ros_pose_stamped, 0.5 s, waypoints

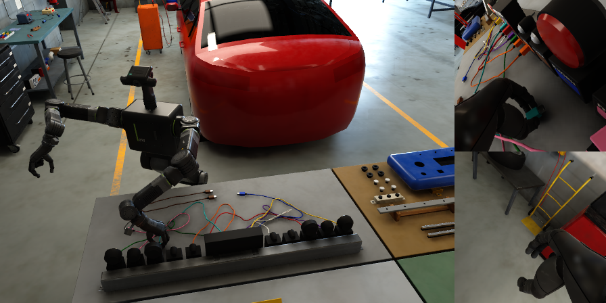R 442 -368 219, 10 9 -99, 76 -65 1, 44, tips 15 17 124, 23 76 125, 7 76 126, -10 41 66, -21 39 60. L 537 265 20, 3 1 -100, 35 -94 0, 12, tips 15 -33 124, 23 -61 125, 6 -60 125, -10 -42 56, -22 -42 51. Base. Camera 1431 919 1191, -79 -28 -55, -32 95 -3
right_pose: {position: {x: 0.4422, y: -0.3680, z: 0.2189}, orientation: {x: -0.905, y: -0.420, z: -0.064, w: 0.022}}
right_gripper: {position: 0.0442}
right_thumb: {thumb_x: 0.0150, thumb_y: 0.0171, thumb_z: 0.1241}
right_index: {index_x: 0.0235, index_y: 0.0762, index_z: 0.1252}
right_middle: {middle_x: 0.0068, middle_y: 0.0762, middle_z: 0.1257}
right_ring: {ring_x: -0.0095, ring_y: 0.0406, ring_z: 0.0656}
right_little: {little_x: -0.0212, little_y: 0.0391, little_z: 0.0598}
left_pose: {position: {x: 0.5374, y: 0.2647, z: 0.0198}, orientation: {x: -0.984, y: -0.176, z: -0.016, w: 0.001}}
left_gripper: {position: 0.0123}
left_thumb: {thumb_x: 0.0152, thumb_y: -0.0333, thumb_z: 0.1237}
left_index: {index_x: 0.0231, index_y: -0.0611, index_z: 0.1250}
left_middle: {middle_x: 0.0057, middle_y: -0.0601, middle_z: 0.1249}
left_ring: {ring_x: -0.0100, ring_y: -0.0423, ring_z: 0.0560}
left_little: {little_x: -0.0218, little_y: -0.0417, little_z: 0.0507}
base: {forward: 0.0000, left: 0.0000, turn_left: 0.000}

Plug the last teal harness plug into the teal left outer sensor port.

right_pose: {position: {x: 0.4424, y: -0.3681, z: 0.2188}, orientation: {x: -0.905, y: -0.420, z: -0.064, w: 0.021}}
right_gripper: {position: 0.0443}
right_thumb: {thumb_x: 0.0150, thumb_y: 0.0172, thumb_z: 0.1240}
right_index: {index_x: 0.0241, index_y: 0.0767, index_z: 0.1256}
right_middle: {middle_x: 0.0067, middle_y: 0.0756, middle_z: 0.1250}
right_ring: {ring_x: -0.0095, ring_y: 0.0406, ring_z: 0.0657}
right_little: {little_x: -0.0215, little_y: 0.0397, little_z: 0.0596}
left_pose: {position: {x: 0.5356, y: 0.2642, z: 0.0139}, orientation: {x: -0.984, y: -0.177, z: -0.015, w: 0.001}}
left_gripper: {position: 0.0002}
left_thumb: {thumb_x: 0.0155, thumb_y: -0.0518, thumb_z: 0.1167}
left_index: {index_x: 0.0217, index_y: -0.0510, index_z: 0.1215}
left_middle: {middle_x: 0.0054, middle_y: -0.0502, middle_z: 0.1204}
left_ring: {ring_x: -0.0101, ring_y: -0.0429, ring_z: 0.0559}
left_little: {little_x: -0.0213, little_y: -0.0413, little_z: 0.0516}
base: {forward: 0.0000, left: 0.0001, turn_left: 0.000}
